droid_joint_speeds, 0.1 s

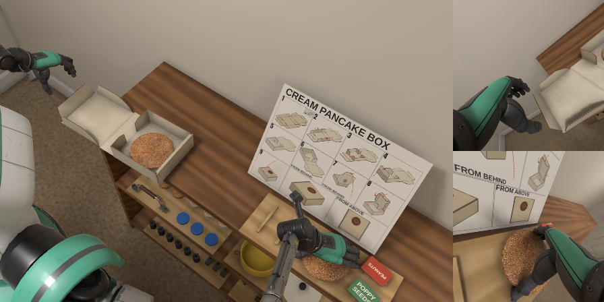R joints 65 70 -75 87 40 -63 83, 547 -492 773, 0 -1 -100, 64 -77 1, 96, tips 15 -25 116, 21 117 117, 4 121 117, -12 118 115, -28 115 94. L joints 2 48 23 116 52 -76 4, 477 420 898, 8 -1 -100, -100 3 -8, 74, tips 15 -2 125, 21 -91 125, 4 -91 125, -13 -92 122, -28 -94 108. Torso joints 220. Base. Camera 13 -578 1948, 45 35 -82, 61 -79 0

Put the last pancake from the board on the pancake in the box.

[0.01, 0.01, 0.01, 0.01, 0.01, -0.01, -0.01, 0.00, 0.000, 0.057, 0.028, 0.000, -0.044, 0.014, 0.000, -0.031, 0.002, 0.000, -0.012, 0.009, 0.000, 0.000, 0.000, 0.00, 0.00, 0.00, 0.00, 0.00, 0.00, 0.00, 0.23, 0.000, 0.000, 0.000, 0.000, 0.000, 0.000, 0.000, 0.000, 0.000, 0.000, 0.000, 0.000, 0.000, 0.000, 0.000, 0.000, 0.000, 0.000, 0.00]
